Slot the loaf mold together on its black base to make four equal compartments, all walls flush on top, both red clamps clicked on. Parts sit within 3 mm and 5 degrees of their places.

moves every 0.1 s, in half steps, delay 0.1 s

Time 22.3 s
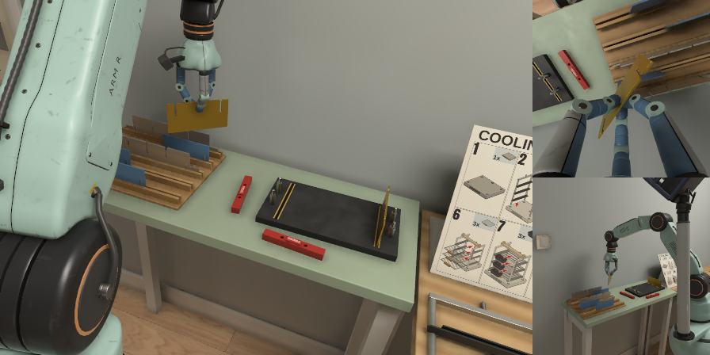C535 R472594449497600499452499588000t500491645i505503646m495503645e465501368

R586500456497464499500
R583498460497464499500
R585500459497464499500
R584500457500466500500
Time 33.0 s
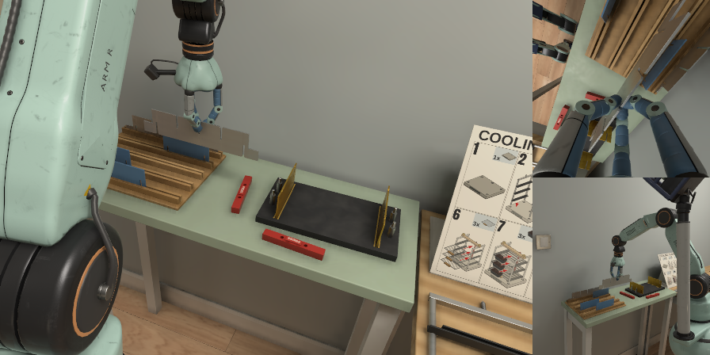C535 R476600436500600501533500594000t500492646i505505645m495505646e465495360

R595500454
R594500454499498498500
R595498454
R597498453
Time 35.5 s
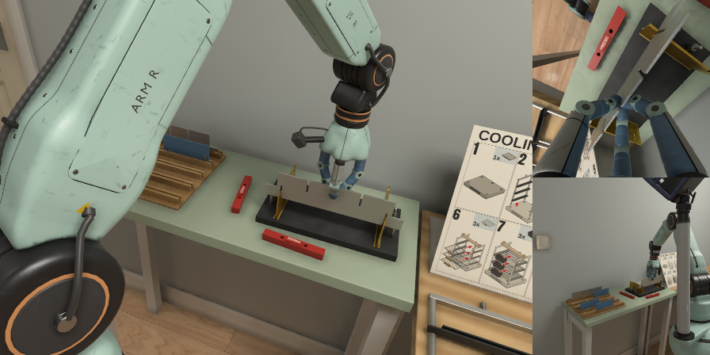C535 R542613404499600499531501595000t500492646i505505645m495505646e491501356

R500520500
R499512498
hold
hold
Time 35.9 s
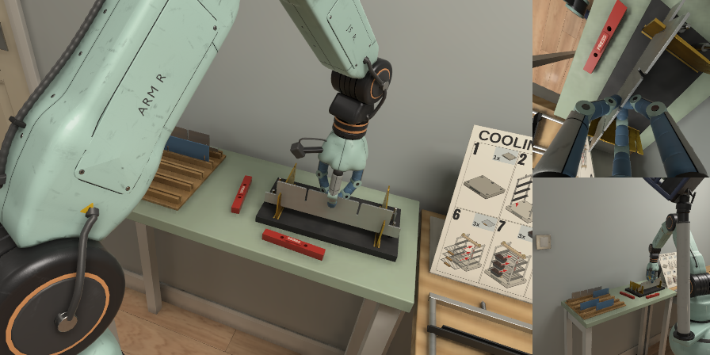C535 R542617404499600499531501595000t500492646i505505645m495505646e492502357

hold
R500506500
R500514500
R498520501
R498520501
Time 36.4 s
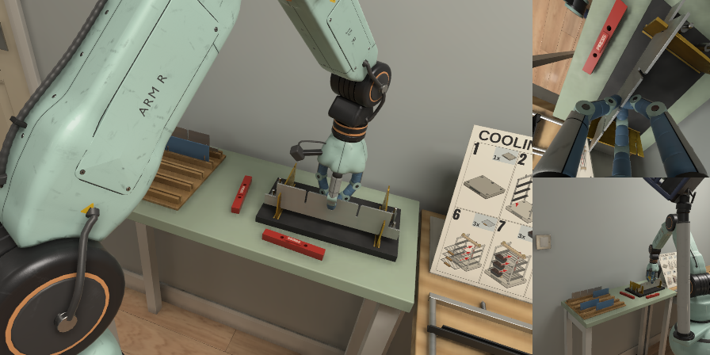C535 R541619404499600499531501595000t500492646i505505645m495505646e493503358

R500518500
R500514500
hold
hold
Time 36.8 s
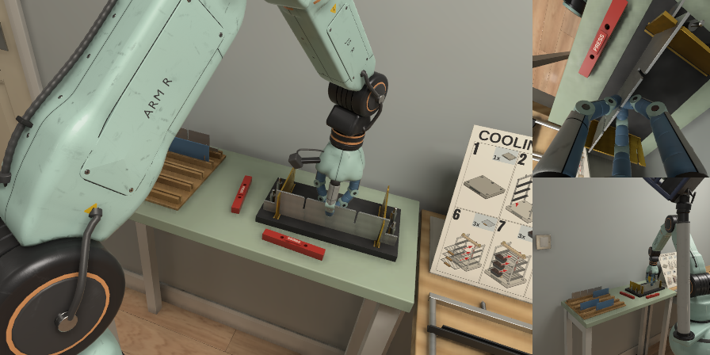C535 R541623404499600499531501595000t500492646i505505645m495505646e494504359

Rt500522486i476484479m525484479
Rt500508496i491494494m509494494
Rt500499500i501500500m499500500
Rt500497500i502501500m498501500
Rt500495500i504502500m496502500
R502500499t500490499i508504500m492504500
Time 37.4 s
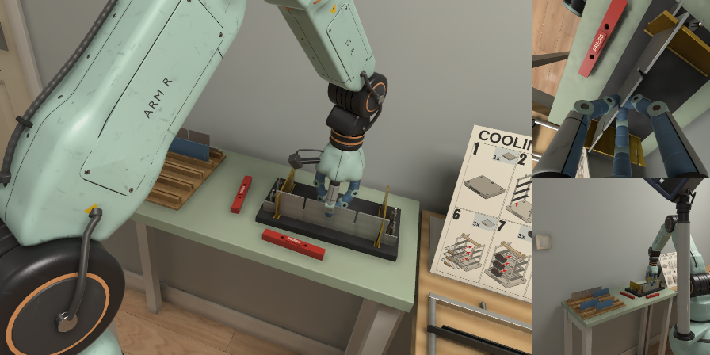C535 R541623404499600499531501595004t500489647i507506646m492506646e493504359

Ri509503500m491503500
Rt500495500i507502501
Rm497501500
R499490503
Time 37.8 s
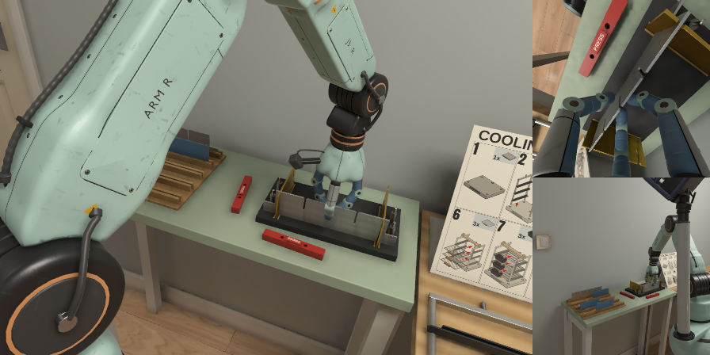C535 R542623404499600499531501595021t500480646i515509646m484509646e494504359

R501474506
R490458512
R470448520
R448452534
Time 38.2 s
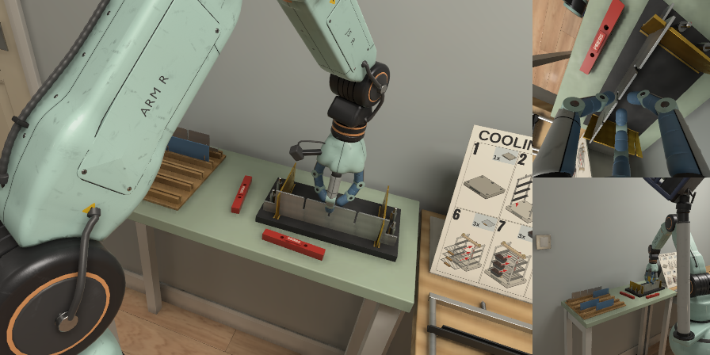C535 R540616406499600499531501595022t500481647i516510647m484510646e490501357

R432468551
R422482562
R417492567
R416496568
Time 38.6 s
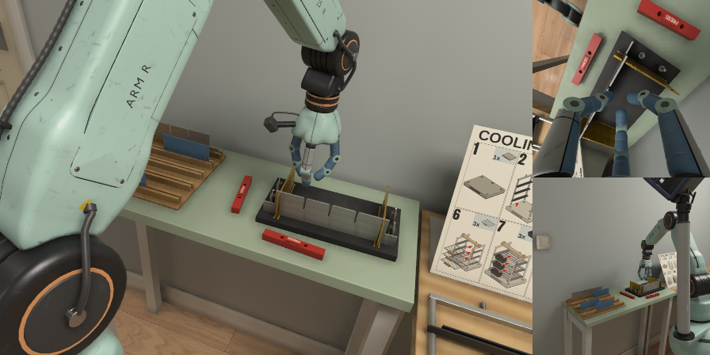C535 R525609417500600499531501595022t500481647i516510647m484510646e482499359

R416498565500502500500
R418500564
R416502565
R416500568503500501500
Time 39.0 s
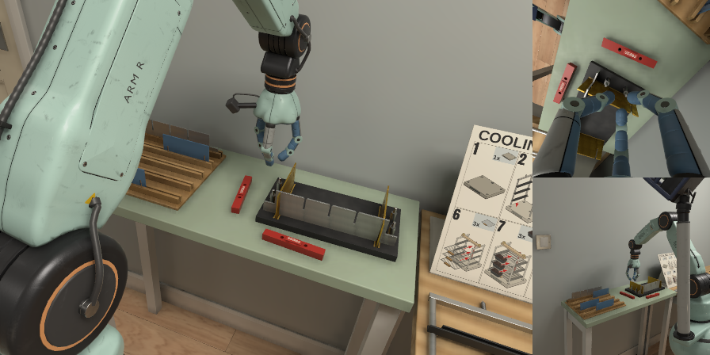C535 R506609432500600498532502595022t500481647i516510647m484510646e476501366

R417500567
R416500565
R418500564501502502500
R418502564
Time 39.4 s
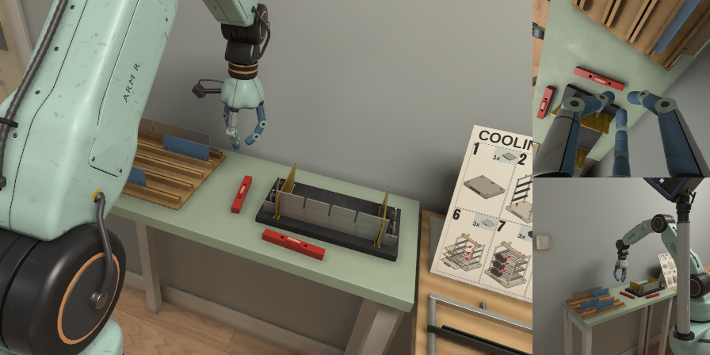C535 R488609446501600499532501595022t500481647i516510647m484510646e470506373

R416502565
R416500565
R418500564503500501500
R420502563
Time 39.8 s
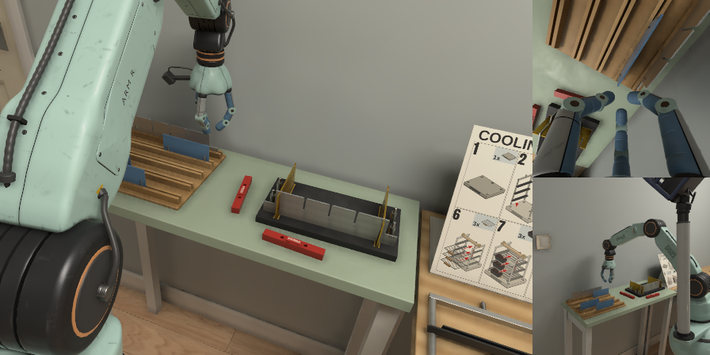C535 R470609461500600499533501594022t500481647i516510647m484510646e462514382

R418506564
R420510563
R425514561
R442520545
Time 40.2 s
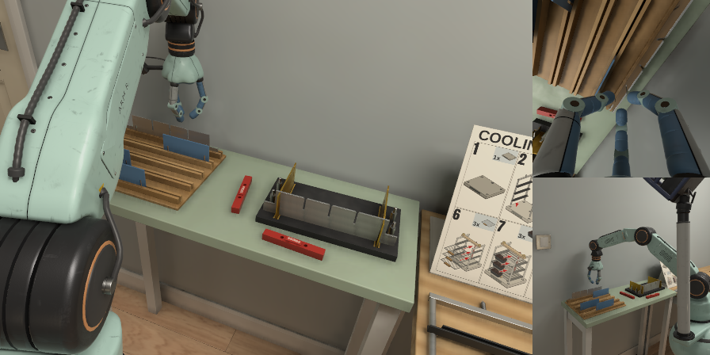C535 R452610475500600499533501594022t500481647i516510647m484510646e454528392

R464528527
R484524513
hold
hold
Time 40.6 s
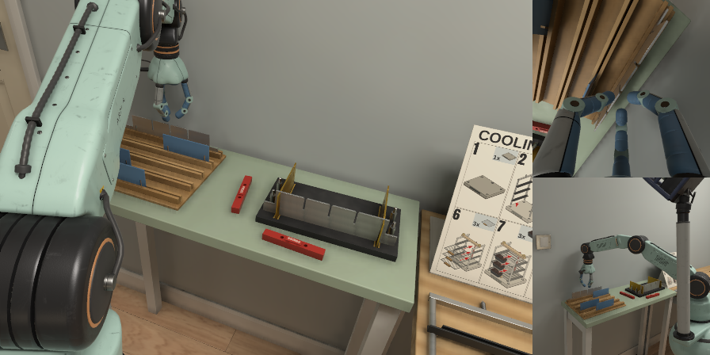C535 R445615480500600500533500594022t500481647i516510647m484510646e452535395

hold
R502500499500502500500
R500502500
R501510502
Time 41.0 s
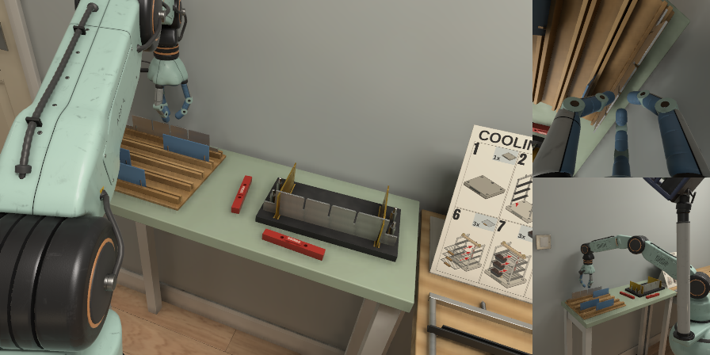C535 R445615480500600500534500594022t500481647i516510647m484510646e452535395

R501522502
R500528500
R497530499
R499528498
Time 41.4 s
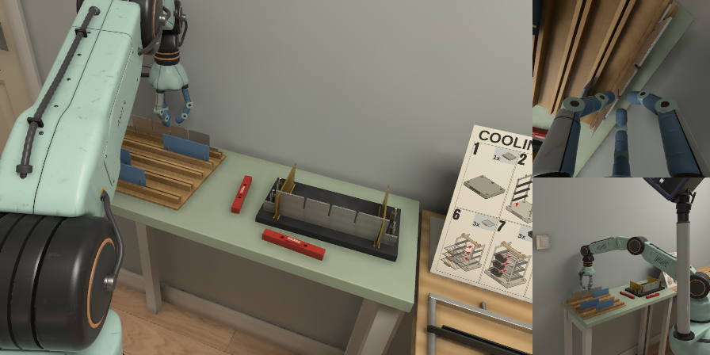C535 R445620480500600500534500594022t500481647i516510647m484510646e452537396

R500524500t500505500i496497500m503498500
R500516500
R499508498t500505500i495497500m504498500
Rt500505500i495497500m504498500
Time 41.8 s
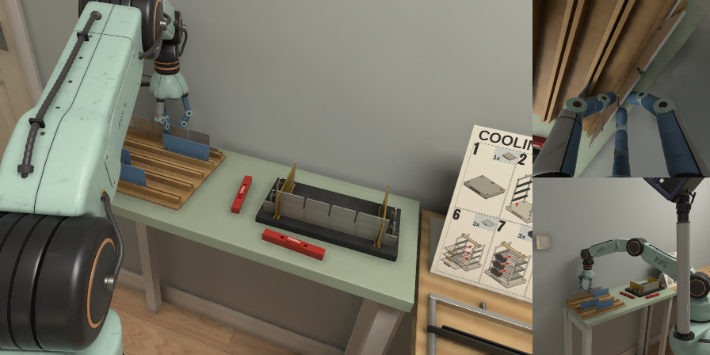C535 R445624480500600500534500594015t500485647i513507647m486508646e452538397

Rt500505500i495497500m504498500
Rt500505500i495497500m504497500
Rt500501499i499499499m504497500
Rt500500499m504497500
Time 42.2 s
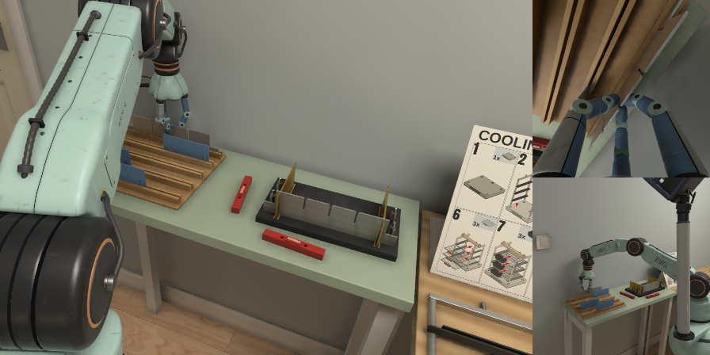C535 R445624480500600500534500594006t500489647i508506648m490506647e452538397

Rm504497500
Rm505497500
Rt500511494i487492492m513492491
Rt500521487i475485481m524485479
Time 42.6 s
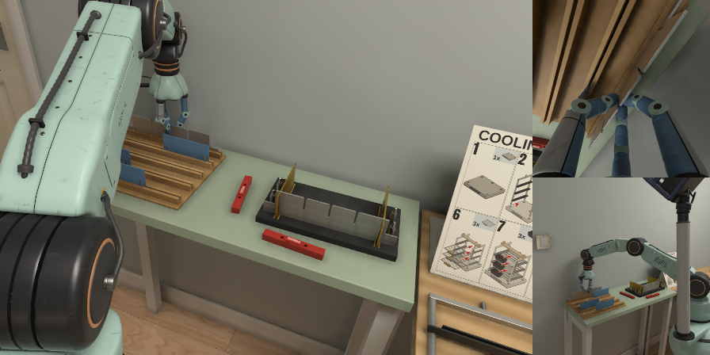C535 R445624480500600500534500594004t500488647i509505646m494504648e452538397

Rt500529481i467481470m531481468
R500496500t500527482
R500482500
R502462499
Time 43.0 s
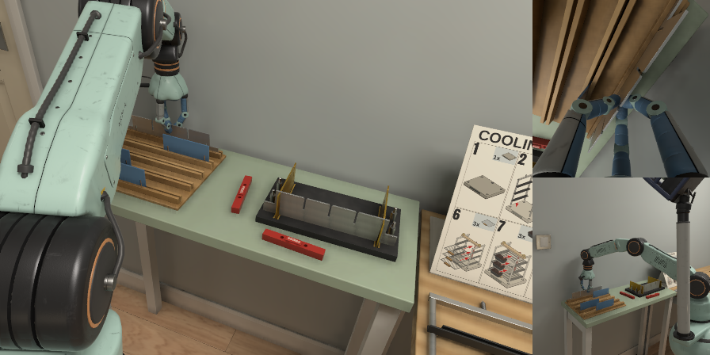C535 R445624480500600500534500594000t500491645i506503645m496503646e452537396

R507438496
R518422491
R539420480
R562430468
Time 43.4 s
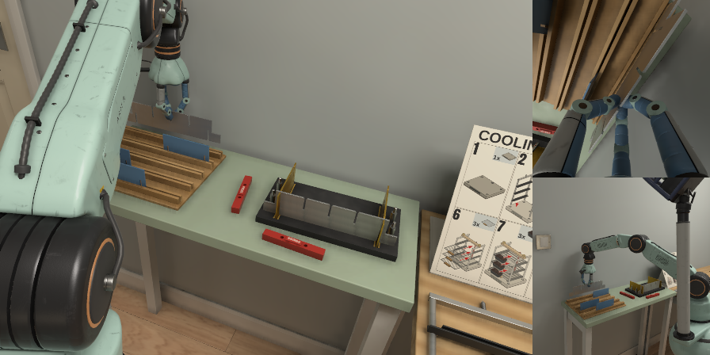C535 R448610478500600500534500594000t500491645i506503645m496503646e454528392

R579448462
R588468457
R594482454500498500500
R595490454
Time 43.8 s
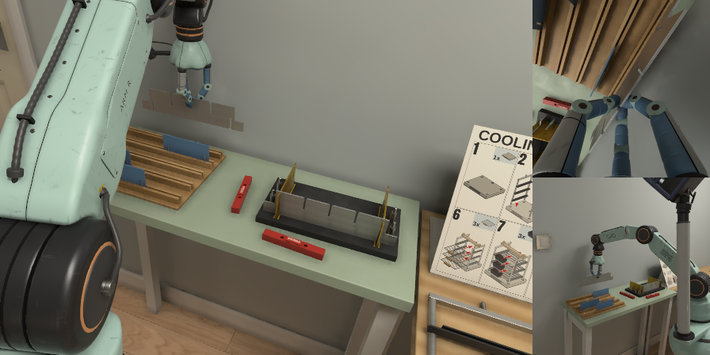C535 R466600470500600500534500594000t500491645i506503645m496503646e463516384

R597496453
R595500454
R596500455
R594498454
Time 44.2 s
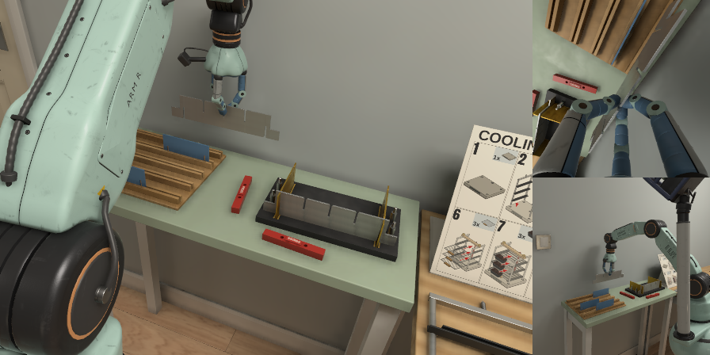C535 R487600459499600501533499594000t500491645i506503645m496503646e471510377

R597498453499498498500
R595500454
R597500453
R595498454
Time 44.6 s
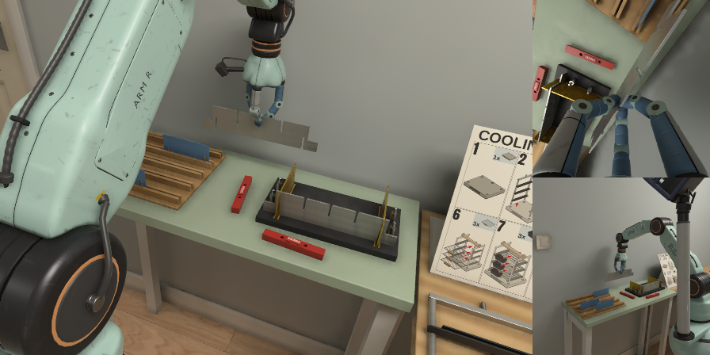C535 R508600449499600501532499595000t500491645i506503645m496503646e479508372

R594498454
R595500454
R594504454
R595506454
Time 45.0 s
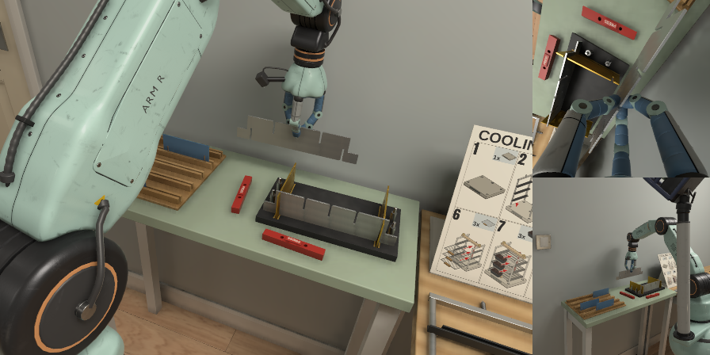C535 R529600439499600501532500595000t500491645i506503645m496503646e488508368

R588510457499498498500
R581516461
R552522474
R527524486
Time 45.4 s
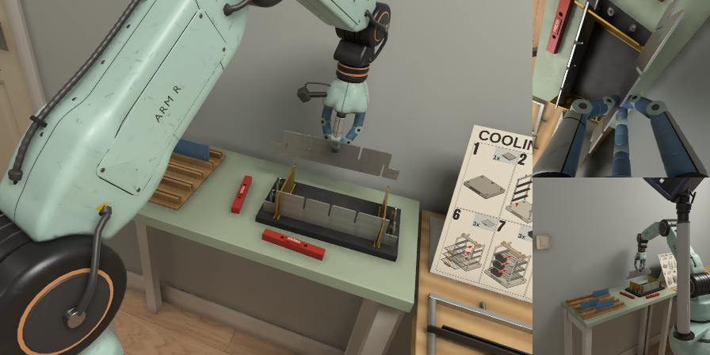C535 R548603430500600500531500595000t500491645i505503645m496503646e496512367

R511516495
hold
hold
hold
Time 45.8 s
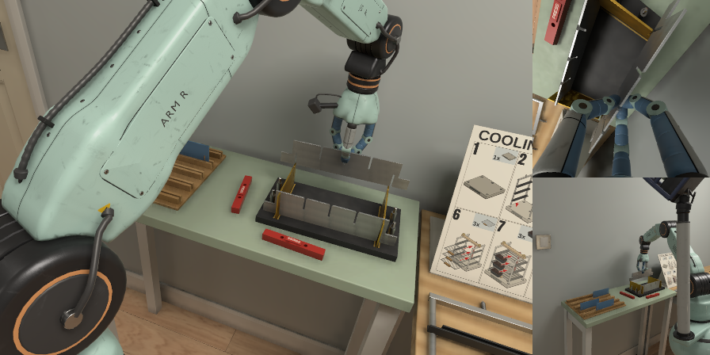C535 R550606429500600500531500595000t500491645i505503645m496503646e497512367

R498506501500502500500
R497510504499504503500
R499512503
R500514500
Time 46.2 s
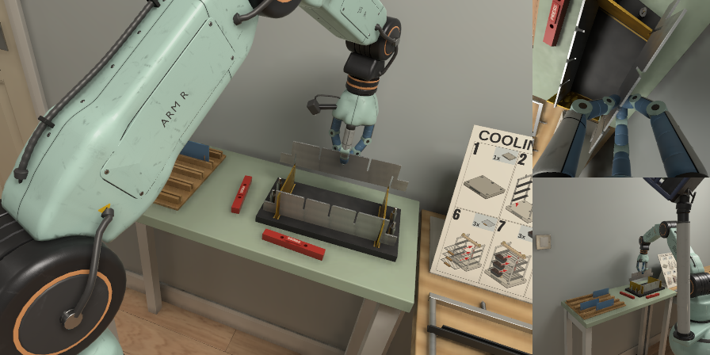C535 R549607429499600500533500594000t500491645i505503645m496503646e497514368

R499520498
R499524498
R500528500
R501528502
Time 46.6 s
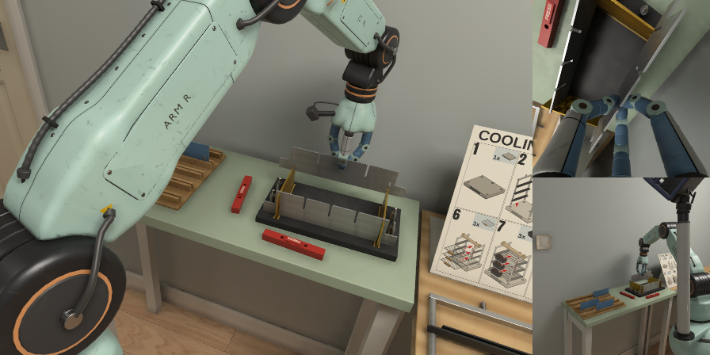C535 R549612429499600500533500594000t500491645i506503645m496503646e498515369

R500526500
R500522500
hold
R500502500
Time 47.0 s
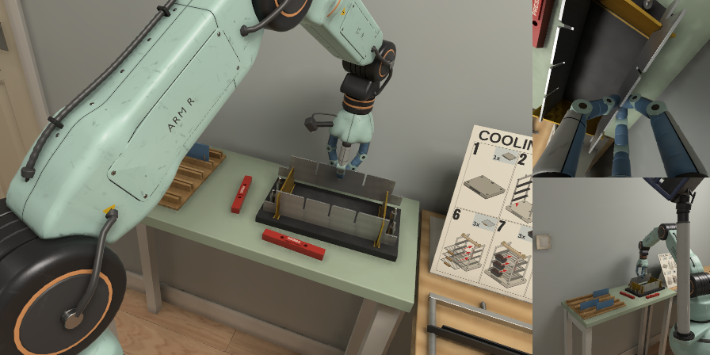C535 R550617429499600500533501594000t500491645i505503645m496503646e499517370

hold
hold
R500506500
R500514500
R500520500
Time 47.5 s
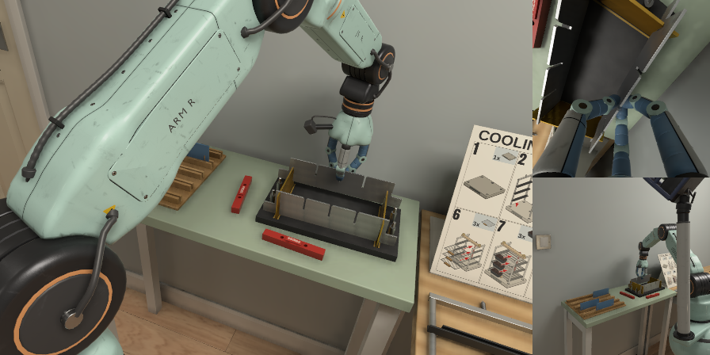C535 R550619429499600500533500594000t500491645i505503645m496503646e499518370

R500522500
R500518500
R502512499
R500506500
